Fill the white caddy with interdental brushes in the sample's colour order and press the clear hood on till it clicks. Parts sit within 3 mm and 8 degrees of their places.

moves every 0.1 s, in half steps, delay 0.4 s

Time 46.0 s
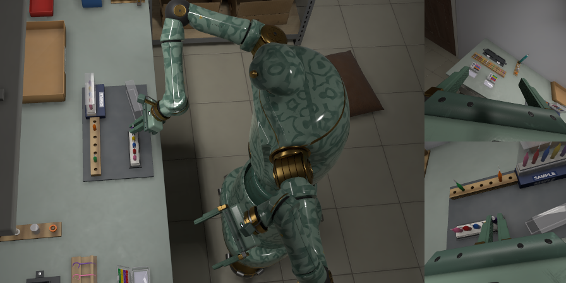C560 R468935515431572492489500599011e506856580 L527847379419552475460481590110e604878367

R500510502
R500510500e498500496
R502510500e498496494
R502510500e499496492
R502508500e499498492
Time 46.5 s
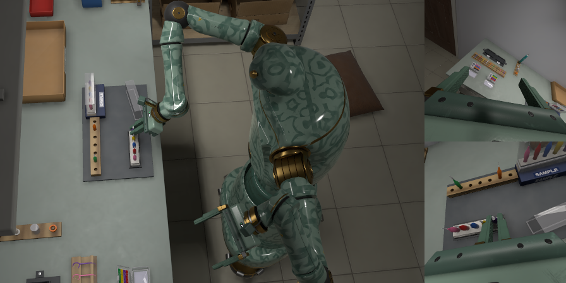C560 R468938515431572492489500599011e506858579 L527847379419553475460481590110e604878367

R500504500e498498494
hold
R500506500
hold
hold
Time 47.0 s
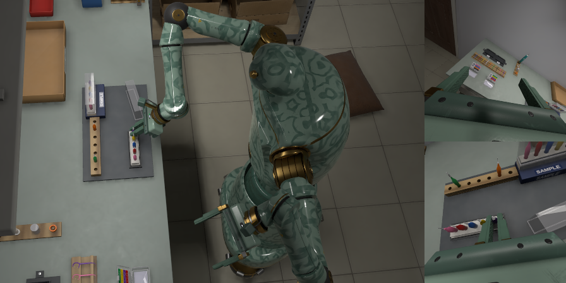C560 R468940515430571492489500599011e505857577 L527847379419552475460481590110e604878367

hold
R500500500500500500500
hold
hold
hold
R500500500500500500505
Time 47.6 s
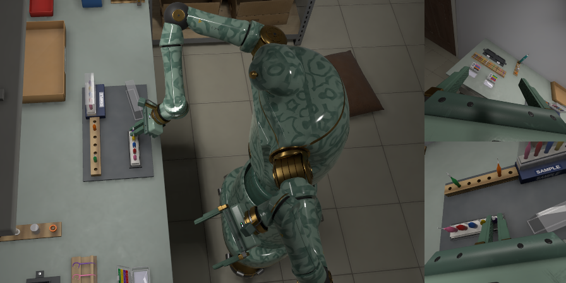C560 R468940515430571492489500599011e505857577 L527847379419552475460481590110e604878367

R500500500500500500503
hold
R502496502
R502494502
R502476502500500498500
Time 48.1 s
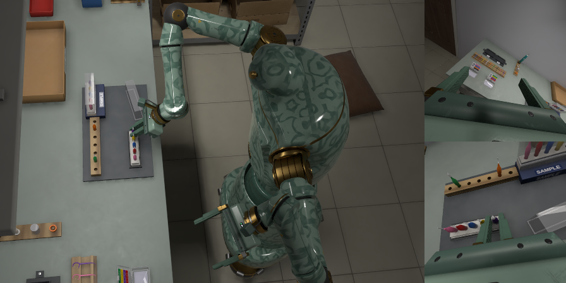C560 R468940515430571492489500599014e505857577 L527847379419553475460481590110e604878367

R500452500
R500438502500496500500
R499442510500490500500
R497460518500482500500e518474548
R494480522498472500500e521486562
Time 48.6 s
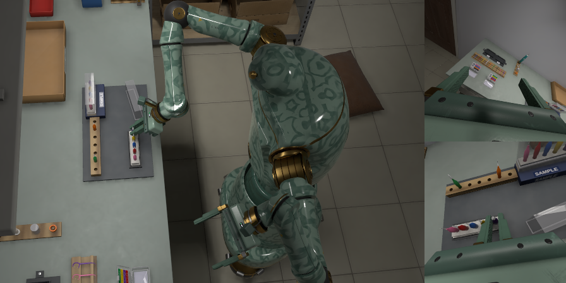C560 R468935515431572492489500599014e506854579 L526847379419552475460481590110e604878367

R494492524498464500500
R496492526500462500500
R498496528500462500500e530522581
R496496528500462500500e532530579
R498498530500462500500e534524571
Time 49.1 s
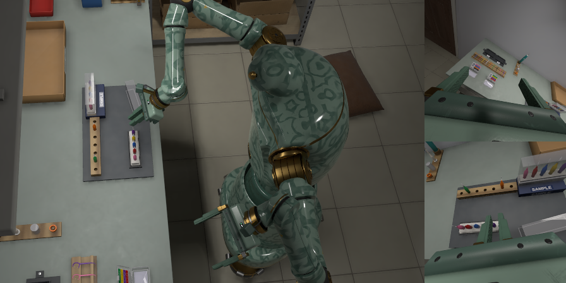C560 R467926519434572478469500595014e512848593 L526847379419552475460481590110e604878367

R498496530500462500500e535516561
R498494530498464500500e532510547
R498498530500462500500e529496536
R500498528500462500500e522486522
R500500528500466500500e517484515
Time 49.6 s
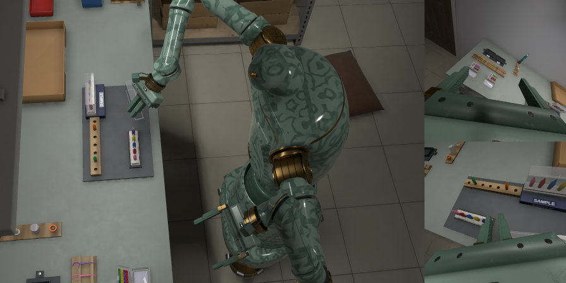C560 R466925527445572458439500579014e520853611 L527847379419552475460481590110e604878367

R498500528500468500500e513502515
R496500528500466500500
R500500528500464500500
R502500530498462500500
R502502530498460500500
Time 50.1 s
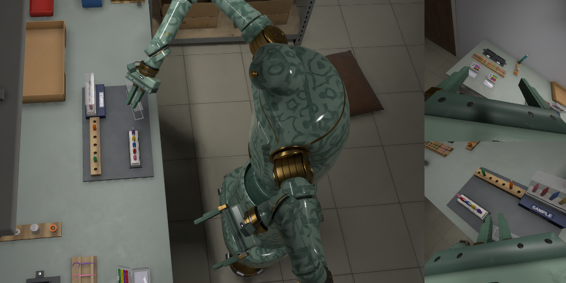C560 R466925535461572443417500556014e526852617 L527847379419552475460481590110e604878367

R502502530500460500500
R501504532500460502500
R499504532500462502500
R499506534500462500540
R499504534500462500500
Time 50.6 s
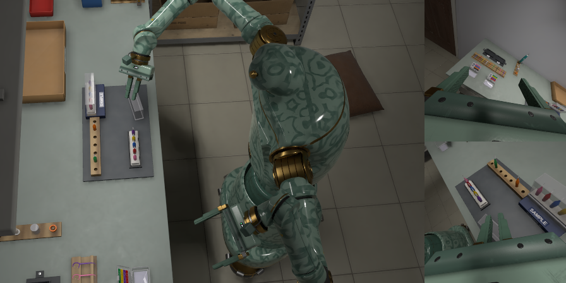C560 R465925543483572433403501525014e529864623 L527847379419552475460481590110e604878367

R501506532500462500500
R501504532500464502500
R500504528500468500500
R500502524500474500500
R501502518500480500500
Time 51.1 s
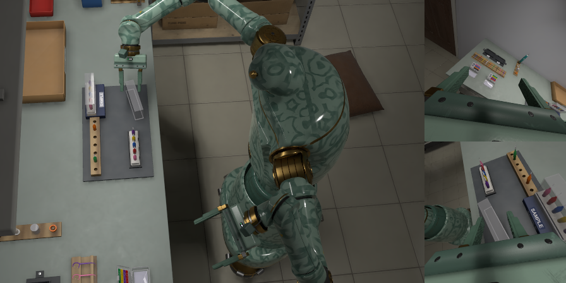C560 R465927552506572431400500491054e525868620 L527847379419552475460481590110e604878367

R501502512500486500500
R501502508502492500500
hold
hold
hold
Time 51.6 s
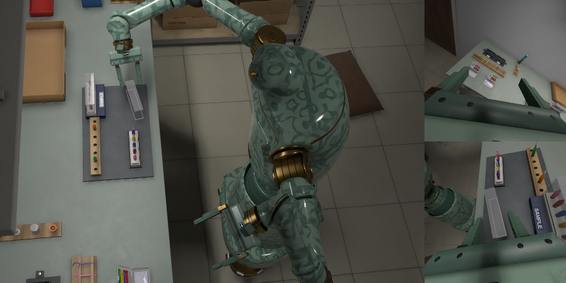C560 R465927558521571433405500470054e521869615 L527847379419552475460481590110e604878367

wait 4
R505512490498500500500
R508526479
R513540469498498502500
R513542465e493514491
R515538465
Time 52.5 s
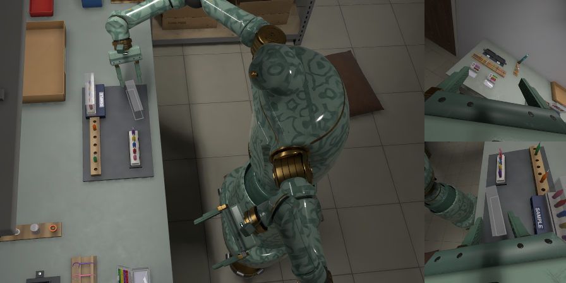C560 R466928557522572434405500469054e520869614 L527847379419552475460481590110e604878367

R510530471
R508520481
R505512490
R502504496
hold
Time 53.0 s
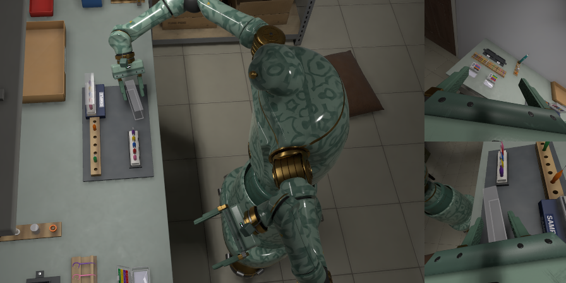C560 R468939549522571434405499468054e519873612 L527847379419553475460481590110e604878367

hold
R502500500500500500471
hold
hold
R500498500
R500496500
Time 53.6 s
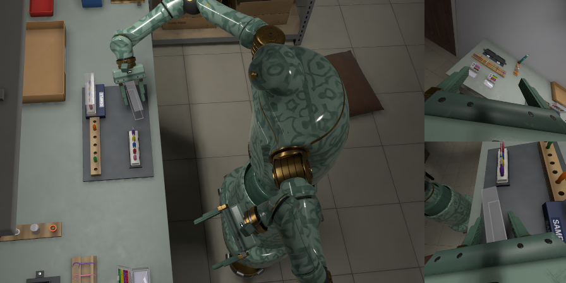C560 R469940547522571433405499468054e518874612 L527847379419552475460481590110e604878367

R500480498
R500460496500500500490
R501442482
R505432466
R506428446
R507432434498502500500
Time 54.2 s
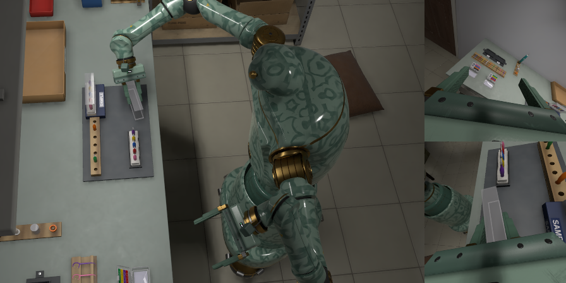C560 R469938547522571433405499468032e519872612 L527847379419553475460481590110e604878367

R507454418498508500500e486474477
R508478406500514500500
R508494402500516500500
R508500404500516502500
R507502410498516502500
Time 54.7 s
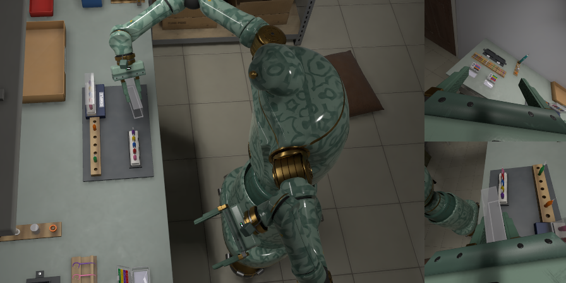C560 R470921535521571433405499469031e517865609 L527847379419552475460481590110e604878367

R506502420498514500500
R505502436500512500500
R504500450500510500500e488488469
R503500466
R502498480500504502500
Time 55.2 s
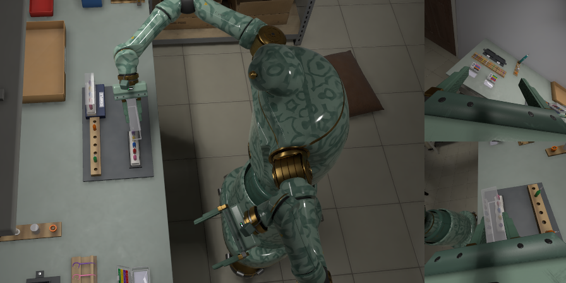C560 R471920510512571431402499482031e511864599 L527847379419553475460481590110e604878367

R501502492
hold
hold
hold
hold
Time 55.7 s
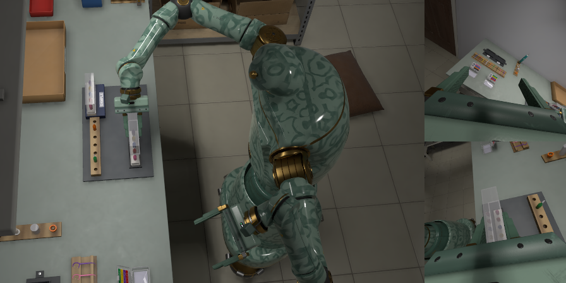C560 R472920500507571430401499489031e509862594 L527847379419552475460481590110e604878367

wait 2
R504510502
R508526503
R506542502
R502548500
R502544500
R502534500
R500520500
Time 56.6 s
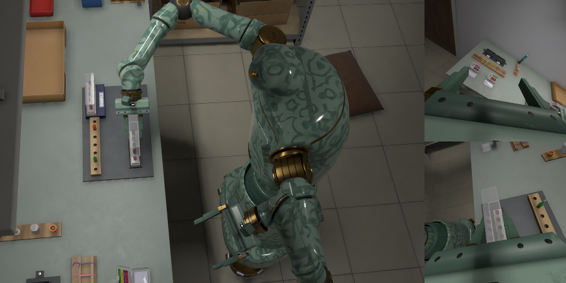C560 R472924500507571430401499489031e509865594 L527847379419552475460481590110e604878367

R500510500
hold
hold
hold
R502498500
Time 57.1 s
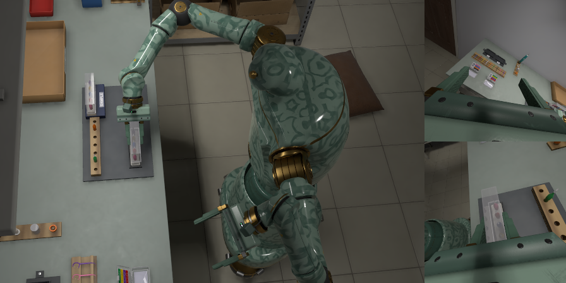C560 R472933500507571430401499489031e508870593 L527847379419553475460481590110e604878367

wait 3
R498502500
R494504500
R496508498
R500510500
R502510500
R500510502
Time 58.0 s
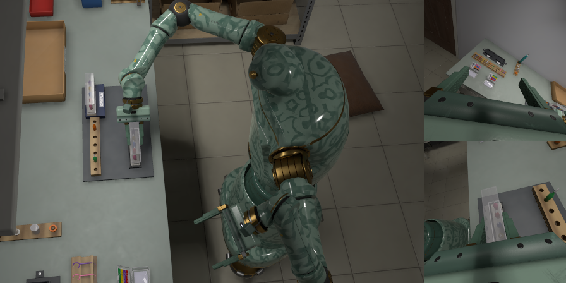C560 R472934500507571430401499489031e508870593 L527847379419552475460481590110e604878367

R500506500
hold
hold
hold
hold
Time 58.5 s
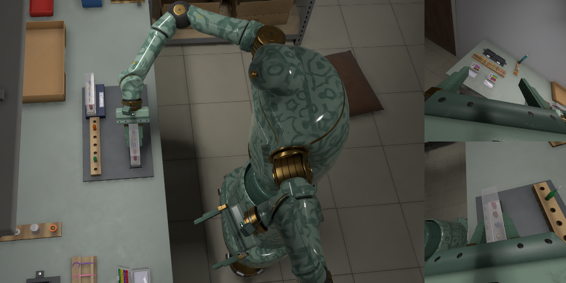C560 R472937500507572430401499489031e508872593 L527847379419552475460481590110e604878367

R500504500
R502510500
R502514500
R502518502
R502524502
R502528502
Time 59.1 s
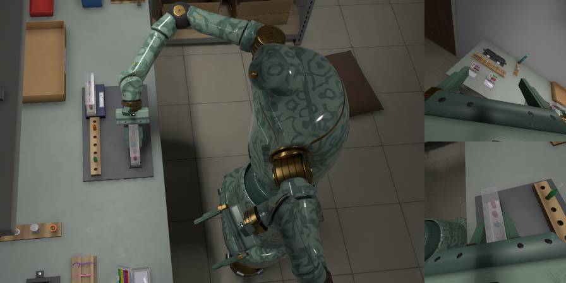C560 R472937499507571430401499489031e508872592 L527847379419552475460481590110e604878367

R502530502
R502532500
hold
hold
R498506500
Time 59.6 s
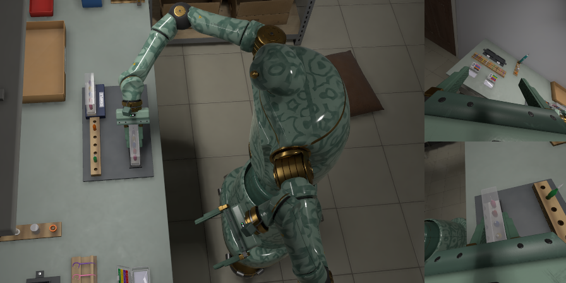C560 R472937500507571430401498489031e508873592 L527847379418552475460481590110e604878367

R500510500
R502508500
R504504502500500500525
R502502502
R500498504
R499482514
R498468524
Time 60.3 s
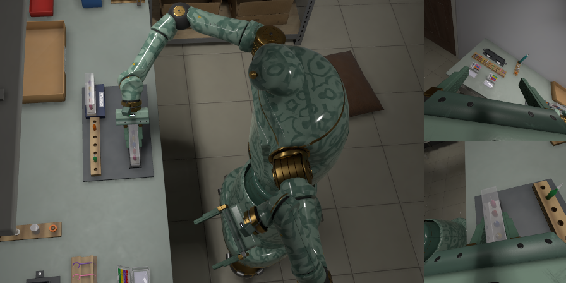C560 R471937500507571430401498489031e508873593 L527847379419552475460481590110e604878367

R497450536
R494436544
R497430542
R497434536
R498446528
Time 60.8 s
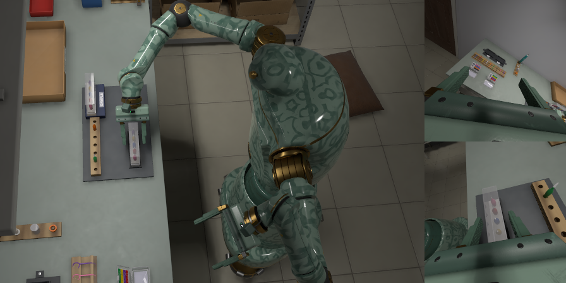C560 R471933503507571430401499489056e510870597 L527847379419552475460481590110e604878367

R496458522
R497472514
R499482510
hold
hold
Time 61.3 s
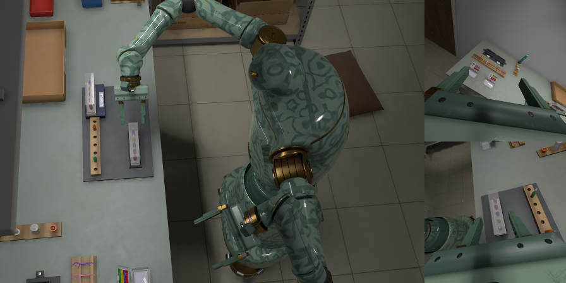C560 R470917513507571430401499489056e514862604 L527847379419552475460481590110e604878367

hold
hold
hold
hold
hold
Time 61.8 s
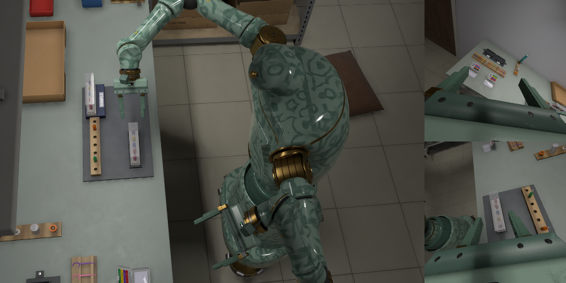C560 R470914515507571430401499489056e515861605 L527847379419552475460481590110e604878367

hold
hold
hold
hold
hold
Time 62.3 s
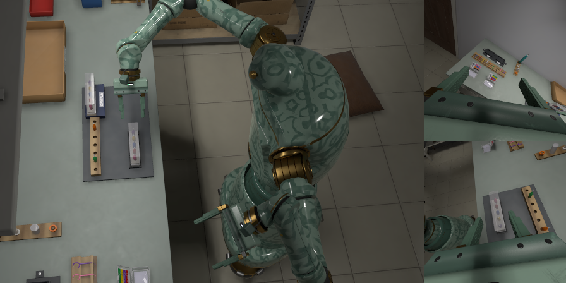C560 R470914514507571430401499489056e515861605 L527847379419552475460481590110e604878367

hold
hold
hold
hold
hold
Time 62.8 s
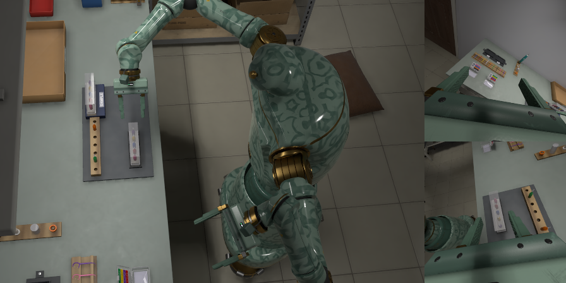C560 R470914514507571430401499489056e515861605 L527847379419552475460481590110e604878367

done
